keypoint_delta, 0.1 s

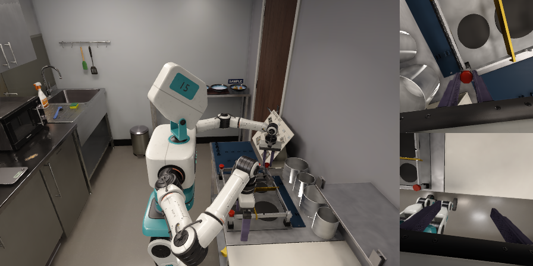R 153 736 654, 0 100 0, -2 0 -100, 128. L 433 936 1307, 0 100 0, -98 0 18, 31. Base. Camera 1046, 0 47 88, 100 1 0

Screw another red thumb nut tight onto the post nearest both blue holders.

R500500500 L500500499533500504466500496 B500500500
